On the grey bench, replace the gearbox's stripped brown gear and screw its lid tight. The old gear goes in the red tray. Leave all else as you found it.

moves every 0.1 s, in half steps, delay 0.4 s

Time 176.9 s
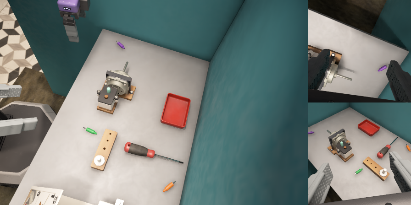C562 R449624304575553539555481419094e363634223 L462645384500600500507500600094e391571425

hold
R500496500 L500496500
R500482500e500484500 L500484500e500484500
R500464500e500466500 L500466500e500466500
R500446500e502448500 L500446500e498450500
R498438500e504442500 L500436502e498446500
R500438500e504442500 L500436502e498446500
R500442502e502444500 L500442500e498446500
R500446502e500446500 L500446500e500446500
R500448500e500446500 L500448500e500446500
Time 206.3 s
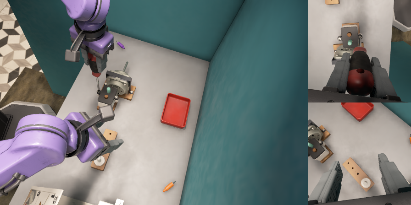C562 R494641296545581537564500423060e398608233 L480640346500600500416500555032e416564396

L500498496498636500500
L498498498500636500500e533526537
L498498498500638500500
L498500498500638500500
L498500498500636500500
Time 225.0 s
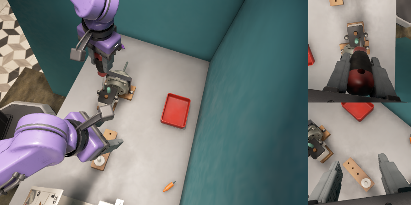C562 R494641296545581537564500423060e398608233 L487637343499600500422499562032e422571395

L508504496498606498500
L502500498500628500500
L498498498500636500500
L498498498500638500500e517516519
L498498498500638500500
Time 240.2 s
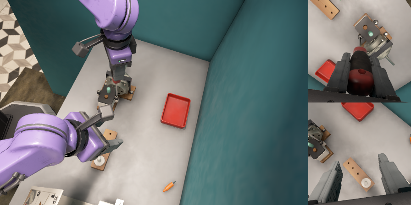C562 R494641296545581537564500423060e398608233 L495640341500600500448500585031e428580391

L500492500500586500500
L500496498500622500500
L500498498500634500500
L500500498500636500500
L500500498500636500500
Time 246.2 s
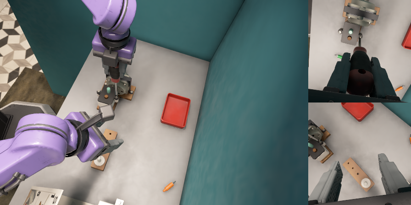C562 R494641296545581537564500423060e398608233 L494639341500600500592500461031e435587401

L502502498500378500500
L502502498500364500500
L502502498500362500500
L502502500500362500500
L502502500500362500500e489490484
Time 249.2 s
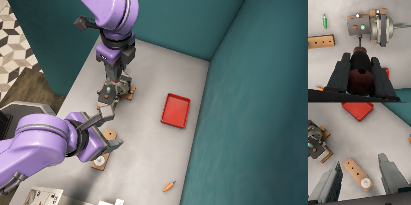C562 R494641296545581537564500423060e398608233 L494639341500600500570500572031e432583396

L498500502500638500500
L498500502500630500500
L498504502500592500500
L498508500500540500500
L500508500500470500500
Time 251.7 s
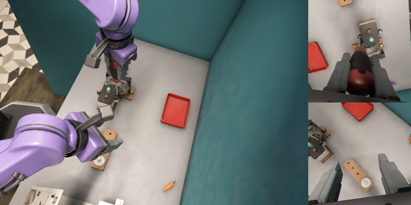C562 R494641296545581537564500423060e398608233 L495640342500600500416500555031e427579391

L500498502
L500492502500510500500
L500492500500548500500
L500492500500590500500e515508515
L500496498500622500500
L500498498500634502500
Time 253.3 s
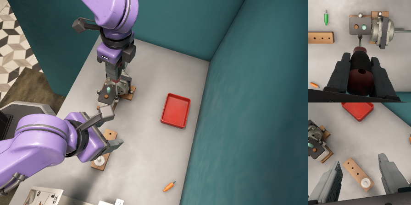C562 R494641296545581537564500423060e398608233 L494639341500600500562500579031e432584397

L498500502500638500500
L498500502500630500500
L498504502500592500500
L498508500500540500500
L500508500500470500500
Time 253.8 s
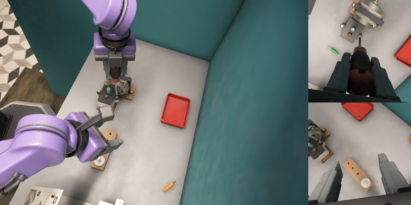C562 R494641296545581537564500423060e398608233 L494639341500600501599500489031e435587400

L500506500500414500500e496494494
L502502500500380500500
L502502498500366500500
L502502500500362500500
L502502500500362500500
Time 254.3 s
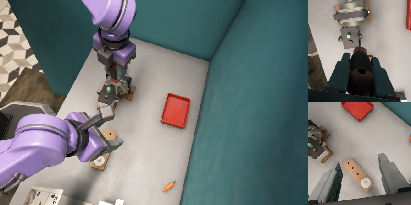C562 R494641296545581537564500423060e398608233 L494640341500600500588500453031e435588401

L502502500500362500500e489488484
L502502500502364500500
L502502502500362500500
L502504502500364500500
L502504502500362500500
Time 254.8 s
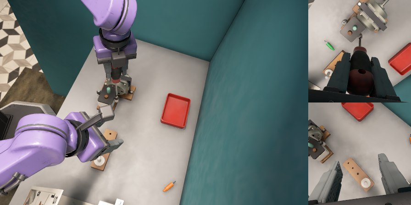C562 R494641296545581537564500423060e398608233 L494640341500600500588500547031e433584398

L502504502502364500500
L502504502502362500500e489492484
L500504504502362500500
L500504504500362500500
L500502504500370500500
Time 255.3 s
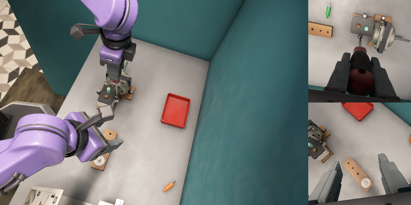C562 R493640296545581537564500423060e398608233 L494640341500600500506500600031e430582394

L500498502500408500500
L498492500502458500500
L500492500502522500500
L500492500500572500500
L500496500500602500500
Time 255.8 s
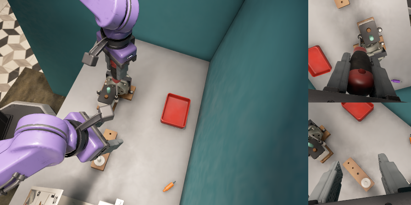C562 R494641296545581537564500423060e398608233 L495640342500600499420500560031e427579391

L500498498500612500500
L500498498500612500500
L500500498500612500500
L500500498500612502500e513516518
L498500498500612502500
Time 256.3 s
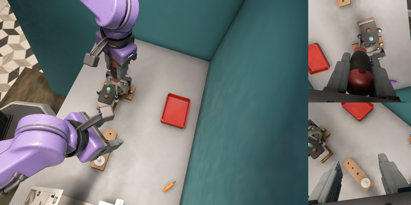C562 R494641296545581537564500423060e398608233 L495639341500600500441500581031e428580392

L498498498500612500500
L498500500500606500500
L498504500500576500500
L498510500500534500500
L500510500500472500500
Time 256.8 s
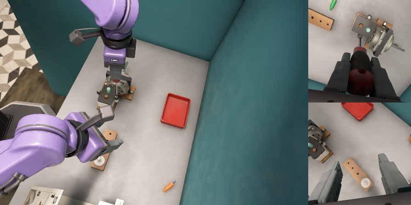C562 R494641296545581537564500423060e398608233 L495639341500600501520500598031e431583395

L502506502500424500500
L502502502500392500500
L500502502500380500500e492492488
L500504502502376500500
L500504504502376500500
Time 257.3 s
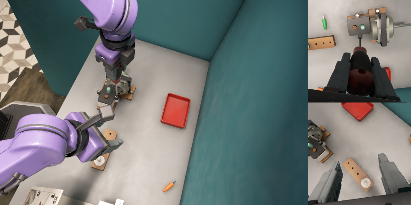C562 R494641296545581537564500423060e398608233 L494640341500600500548500588031e431583396

L500504504502376500500
L500504504502376500500
L500504502502376500500
L498504502502384500500
L498504502502418500500
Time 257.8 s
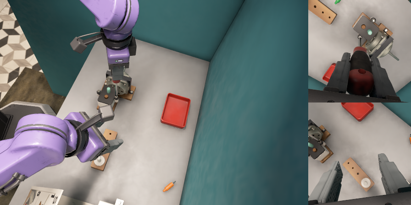C562 R494641296545581537564500423060e398608233 L495640341500600500463500593031e429581393

hold
L500504502500486500500
hold
hold
hold
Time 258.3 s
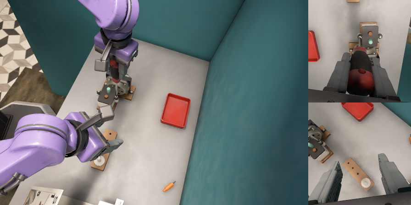C562 R494641296545581537564500423060e398608233 L494640342500600500408500539031e426579390

R497512520500492500506 L500480500
R494524542500484500500 L500454504
R487538571498472502500 L505430520502500500500
R483546587498466500500 L508422542500496500500
R480552599498462502500 L515430572500494500500e502474542
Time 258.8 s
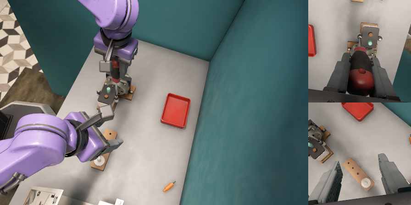C562 R494641296545581537564500423061e398609233 L494640342500600500407500536031e426579390

R480556603498460502500 L519442591500492502500e502470556
R480556605498460502500 L519458591502492502500e502476554
R480558603498460500500 L517470577
R480556599498460500500 L510482548502496500500
R479552593498462500500
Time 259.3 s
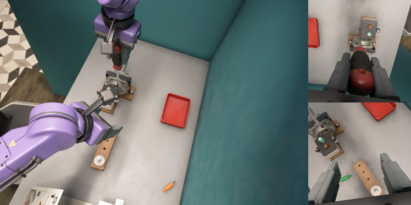C562 R491649312535582545579500439066e406611238 L496626349500600500406500534031e425575396

R483542577500468500500
R486532561500476502500
R493520534
R497508516500494500500
hold
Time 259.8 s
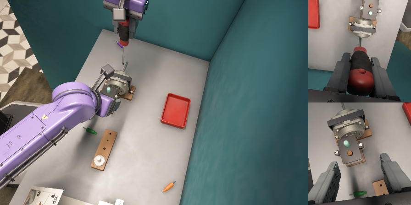C562 R487661334520583552593499464066e417614247 L499622361499600501405499531031e426572401

hold
hold
R498520498500500500494e500514498
R498542498e500524500
R498558498e498530498
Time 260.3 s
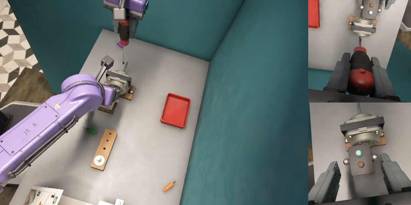C562 R486665340515583553596500472066e419615250 L499622361499600501405499531031e426572401

R500556498
R498546500
R498536500
R498520500
R500510500
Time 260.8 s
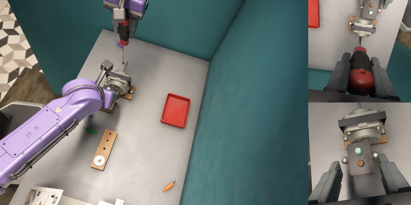C562 R485671339515583553596500472060e419619250 L499622361499600501405499531031e426572401

hold
R500500500500500500460
R500500500500500500460
R500500500500500500460
R500500500500500500490
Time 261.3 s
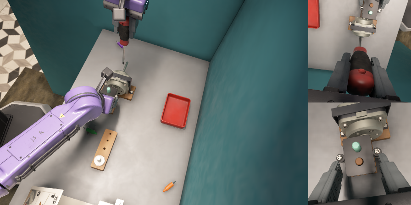C562 R485677339515583553596500472060e419621250 L499622361499600501405499531031e426572401

R500500500500500500490
R500500500500500500490
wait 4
R500494500
R500488500
hold
hold
hold
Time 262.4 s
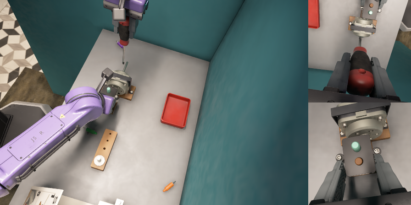C562 R485677339515583553596500472048e419621250 L499622361499600501405499531031e426572401

hold
R498482500
R498466500
R500452500
R500450500500502500500
R508454496500506500500
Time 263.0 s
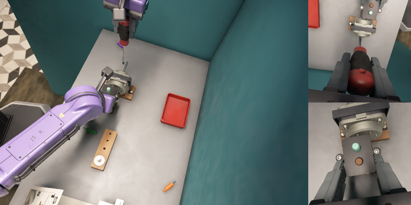C562 R485675339515583553596500472048e419620250 L499622361499600501405499531031e426572401

R520462489500514500500
R537478477500524500500
R551490468500534500500
R561500462500540500500
R565504460500542500500
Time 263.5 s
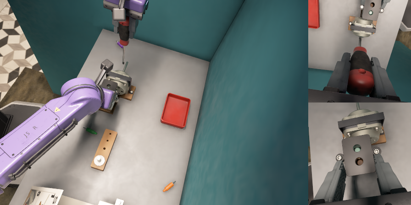C562 R487666339517583553595500469048e419616250 L499622361499600501405499531031e426572401

R565506460500544500500
R563510460500542498500
R553534466500536498500
R539566475500526498500
R523596485500516500500
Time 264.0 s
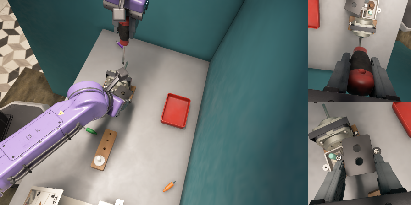C562 R499665331530583546583501444048e419615250 L499622361499600501405499531031e426572401

R510610494
R502606498
R498590500
R498564500
R498540500
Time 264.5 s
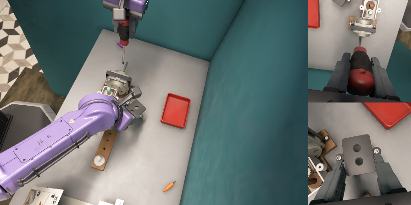C562 R507679326538583540571501430048e421620252 L499622361499600501405499531031e426572401

hold
R498508500
hold
hold
R500500500500500500510
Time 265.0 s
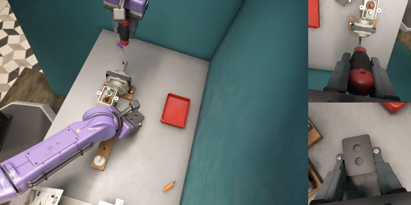C562 R507693326539583540571500430048e421626254 L499622361499600501405499531031e426572401

hold
hold
hold
R498494500
R498474500
R500446500500500500465
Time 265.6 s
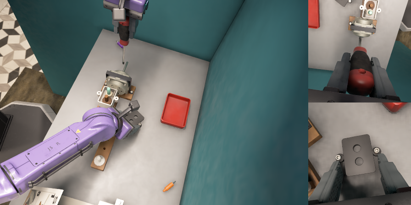C562 R507693326539583540571500430058e421626254 L499622361499600501405499531031e426572401

R500412500e496468488
R498390502
R489382514500502500500
R475390531
R454422558500506498500
R435454580502508498500
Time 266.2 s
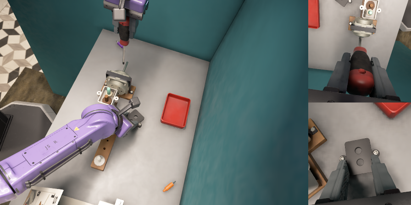C562 R507683325539583540571500430023e420622252 L499622361499600501405499531031e426573401

R423482595502510498500
R425498593502510498500
R443522572
R464542545502504500500
R483552521
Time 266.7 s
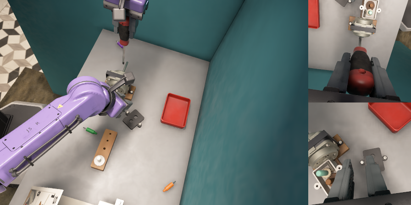C562 R499665336541582539568500427023e420613252 L499622361499600501405499531031e426573401

R494548506
R498532500
hold
hold
R500500500500500500477
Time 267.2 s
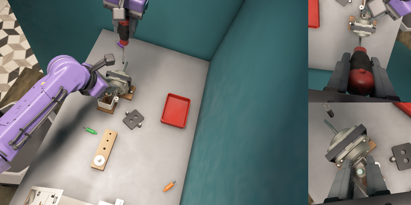C562 R489671348544582538565500424023e423615256 L499622361499600501405499531031e426573401

R500500500
hold
hold
hold
hold
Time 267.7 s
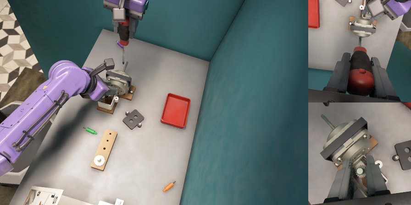C562 R489674348543582538565500424011e423616256 L499622361499600501405499531031e426573401

R500490500
R500480500
R500470500
R498464500
R498454500
R500446496e496480496
R501446472500508500500e485480481
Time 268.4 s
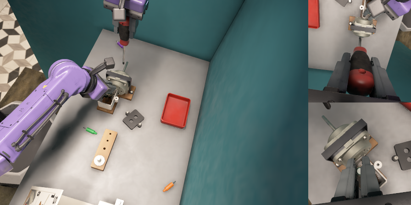C562 R489672348543582538565500424011e423615255 L499622361499600501405499531031e426573401

R502454442500518500500e475484467
R501470408500530500500
R502484386500536500500
R502496376500540500500
R501500372498540500500
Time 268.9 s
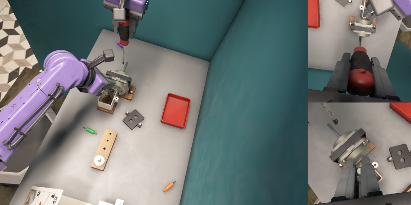C562 R489662344545582536562500422011e420611252 L499622362499600501405499531031e426572401

R501502372498540502500
R502502376498540502500
R500516388500536502500
R501532408500530500500
R500552442
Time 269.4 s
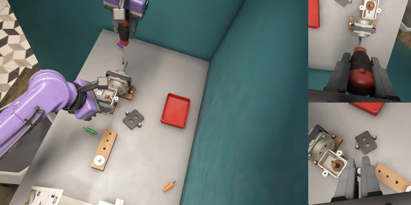C562 R490659318553582522539500408011e408610240 L499622361499600501405499531031e426572401

R499564472
R500566494498502500500
R500558500
R498538502
R500518500
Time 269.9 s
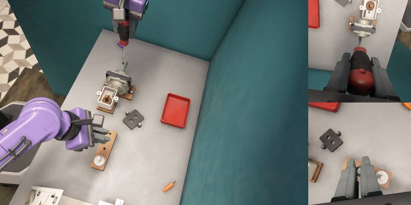C562 R489665301556582512521501402011e401611234 L499622361499600501405499531031e426572401

hold
hold
hold
R498506500
R498512500e500514498
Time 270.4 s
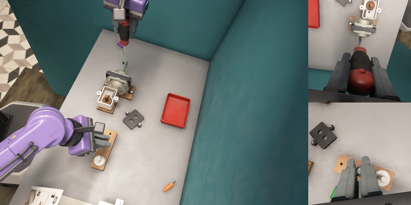C562 R489675301556582512520500402011e402615235 L499622361499600501405499531031e426572401

R498516500e500516500
R500516500e500512500
R500516500
R500516502
hold
hold
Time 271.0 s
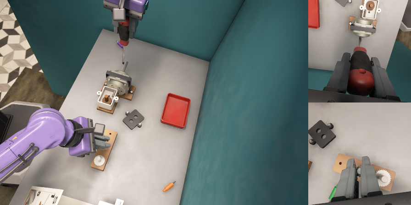C562 R489677301556582512520500402011e402617235 L499622361499600501405499531031e426572401

hold
R498502500500500500512
hold
hold
R500498500
R500494500
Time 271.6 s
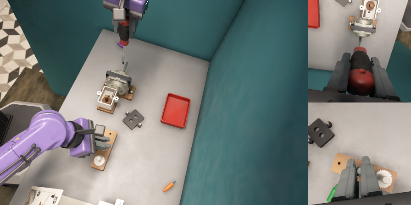C562 R489679301556582511520500402011e402617235 L499622361499600501405499531031e426572401

R500474500
R500452506
R499442534500490500500
R498446566500478500500
R496466598500464500500
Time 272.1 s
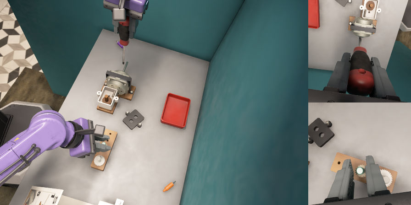C562 R489678301556582511520500402023e402617235 L499622361499600501405499531031e426572401

R496480614500458500500
R494494622500456500500
R492496624502456500500
R492496622502458500500
R492500614502460500500
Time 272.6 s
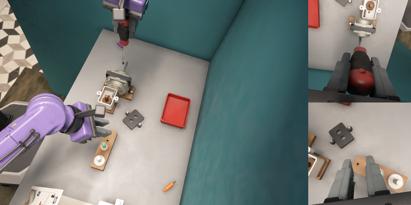C562 R489669315553582521536500407023e407613239 L499622361500600501405499531031e426572401

R493518586500468500500e538516543
R494538554500480500500
R497548524
R500544508
R500528502
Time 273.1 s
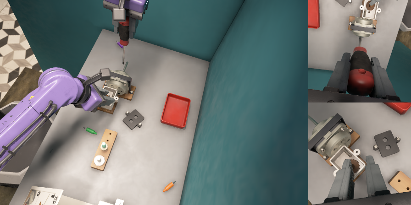C562 R488669338546582535560500420023e417613248 L499622361500600501405499531031e426572401

hold
hold
R498500500500500500477
hold
hold
